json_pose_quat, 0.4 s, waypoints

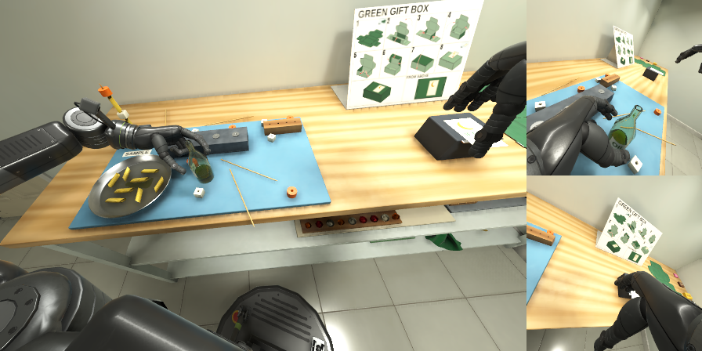R 469 -178 214, 0 0 -100, 100 0 0, 96, tips 15 -12 123, 21 106 124, 4 106 125, -13 107 122, -28 104 102. L 377 319 75, -22 -79 -57, -96 27 0, 65, tips 15 -6 125, 24 -87 126, 7 -86 125, -10 -40 61, -21 -39 56. Base. Head 20 43. Camera 151 29 395, 56 25 -79, 34 -94 -6
{"right": {"position": [0.469, -0.178, 0.214], "rotation": [0.001, -0.707, -0.707, 0.001], "gripper": 0.096, "thumb": [0.015, -0.012, 0.123], "index": [0.021, 0.106, 0.124], "middle": [0.004, 0.106, 0.125], "ring": [-0.013, 0.107, 0.122], "little": [-0.028, 0.104, 0.102]}, "left": {"position": [0.377, 0.319, 0.075], "rotation": [0.368, 0.536, -0.705, 0.282], "gripper": 0.065, "thumb": [0.015, -0.006, 0.125], "index": [0.024, -0.087, 0.126], "middle": [0.007, -0.086, 0.125], "ring": [-0.010, -0.040, 0.061], "little": [-0.021, -0.039, 0.056]}, "base": [0.000, 0.000, 0.000], "head": [0.349, 0.750]}

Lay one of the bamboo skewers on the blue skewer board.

{"right": {"position": [0.470, -0.178, 0.214]}, "left": {"position": [0.385, 0.347, 0.096], "rotation": [0.368, 0.536, -0.706, 0.282], "gripper": 0.066, "thumb": [0.015, -0.005, 0.125], "middle": [0.007, -0.087, 0.125], "ring": [-0.010, -0.040, 0.065], "little": [-0.021, -0.039, 0.059]}}
